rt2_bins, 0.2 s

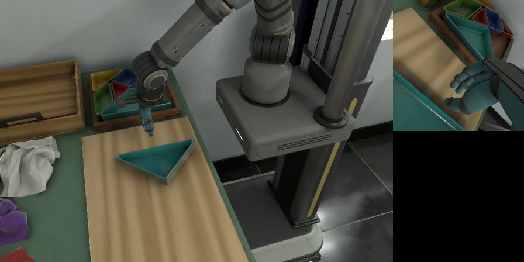R 409 51 864, 0 30 -95, 0 -95 -30, 17, tips 13 24 105, 20 54 105, 5 54 106. Base. Camera 473 723 1486, -20 -70 -69, -96 28 0

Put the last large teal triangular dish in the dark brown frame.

0 125 140 122 131 128 128 200 128 128 128 128 128 128 128 128 128 128 128 128
